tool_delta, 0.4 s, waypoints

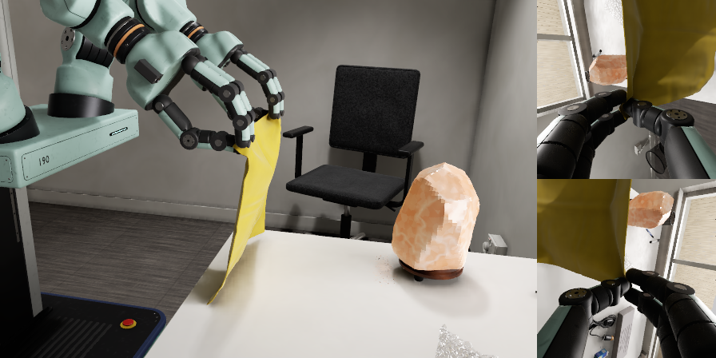R -42 142 646, 76 64 -12, 63 -77 -10, 0, tips 0 -7 178, 15 8 179, -15 7 179. L 4 142 867, 75 64 -20, -62 77 16, 0, tips 0 7 177, 15 -8 179, -15 -8 179. Camera 1138, 1 30 95, 100 -2 0

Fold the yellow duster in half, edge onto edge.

R499508572501499500500t500513494i500491496m500489495 L495492572500501500501t500487494i500511496m500510496
